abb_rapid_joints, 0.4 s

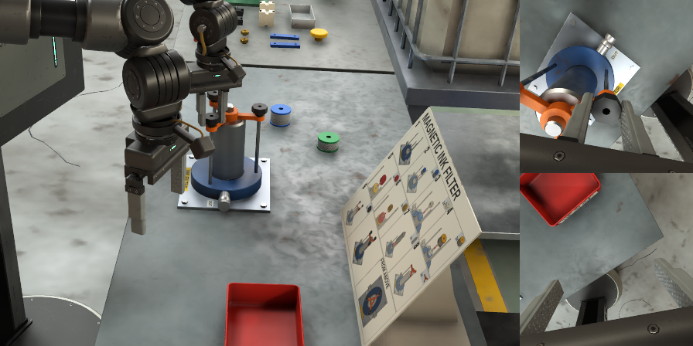R joints 132 24 -129 89 -71 38 148, 563 -266 283, 0 0 -100, 0 -100 0, 110. L joints 124 24 -114 122 -66 21 142, 443 169 198, 0 0 -100, -70 -72 0, 32. Torso joints 662. Base. Camera 1044 -1108 947, -30 79 -53, 92 39 5
T_ROB_R: MoveAbsJ [132.2,23.8,-129.5,89.1,-71.3,38.3,148.2], vmax, fine, tool0;
T_ROB_R: g_MoveTo 110.0;
T_ROB_L: MoveAbsJ [123.5,24.3,-113.5,122.0,-66.5,21.1,141.7], vmax, fine, tool0;
T_ROB_L: g_MoveTo 32.1;
Set_torso [661.8];
Set_base [0.0,0.0,0.0];

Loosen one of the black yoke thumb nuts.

T_ROB_R: MoveAbsJ [132.4,23.7,-129.5,88.9,-71.4,38.5,148.0], vmax, fine, tool0;
T_ROB_L: MoveAbsJ [123.1,24.5,-112.7,121.9,-67.3,21.3,168.3], vmax, fine, tool0;
T_ROB_L: g_MoveTo 0.0;
Set_torso [660.3];
